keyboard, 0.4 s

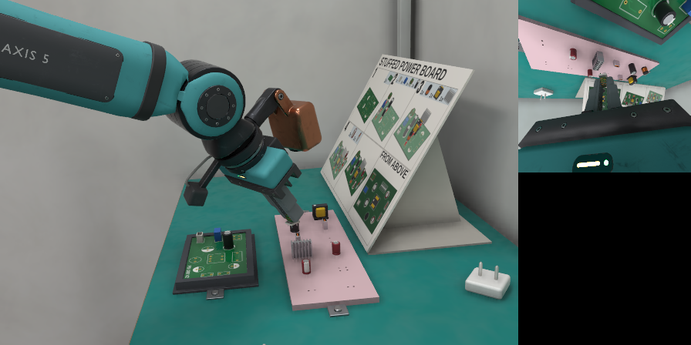R 24 259 643, 44 82 36, -63 1 78, 9. Camera 344, -2 29 96, 100 8 0

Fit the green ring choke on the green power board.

> a42 f3 w34 q25 x3
